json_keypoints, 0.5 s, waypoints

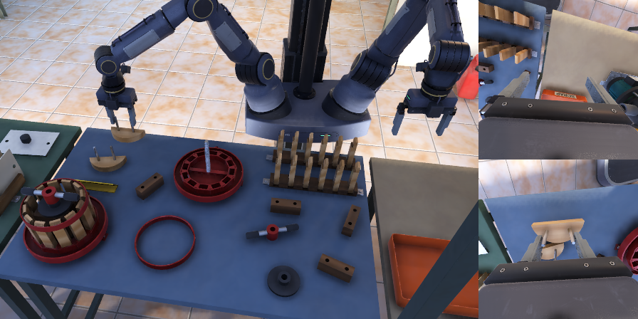R 256 -637 118, 0 0 -100, 13 99 0, 59. L 441 230 248, 0 0 -100, 0 100 0, 110. Base. Camera 1252 -246 931, -71 -1 -70, -1 100 0
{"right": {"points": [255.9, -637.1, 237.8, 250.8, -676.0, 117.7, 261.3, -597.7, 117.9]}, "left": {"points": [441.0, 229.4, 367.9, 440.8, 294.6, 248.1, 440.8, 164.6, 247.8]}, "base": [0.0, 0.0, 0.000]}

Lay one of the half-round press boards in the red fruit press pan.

{"right": {"points": [346.0, -498.3, 337.1, 341.3, -532.6, 217.0, 350.6, -463.6, 217.1]}, "left": {"points": [440.9, 230.1, 367.6, 440.8, 295.2, 247.7, 440.8, 165.2, 247.6]}}
